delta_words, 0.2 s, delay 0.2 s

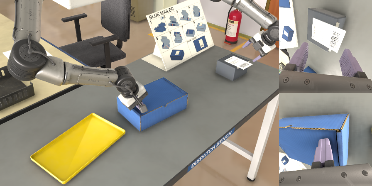R -11 737 943, 33 91 24, -74 41 -53, 0. L 514 674 1266, -37 82 44, 53 57 -63, 70. Base. Camera 1648, -1 58 81, 100 2 0

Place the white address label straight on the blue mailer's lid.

R down 4 away 1 tipaway 0 L left 6 down 27 away 5 tipaway 0 B500500500
